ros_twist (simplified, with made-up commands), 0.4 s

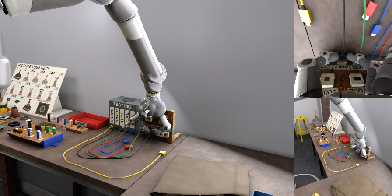R 726 -98 43, 16 11 -98, -26 96 6, 21, tips 0 -24 157, 30 126 155, 0 20 160, -30 126 156. Base. Camera -125 -789 465, 74 63 -23, 66 -75 3

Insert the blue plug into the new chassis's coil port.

twist: {linear: {x: -0.050, y: 0.013, z: 0.039}, angular: {x: 0.00, y: -0.01, z: -0.01}}
gripper: {position: 0.029}
thumb: {thumb_x: 0.000, thumb_y: 0.000, thumb_z: 0.002}
index: {index_x: 0.000, index_y: -0.003, index_z: 0.002}
middle: {middle_x: 0.000, middle_y: 0.005, middle_z: 0.000}
ring: {ring_x: 0.000, ring_y: 0.000, ring_z: 0.000}
cmd_vel: {linear: {x: 0.000, y: 0.000}, angular: {z: 0.000}}
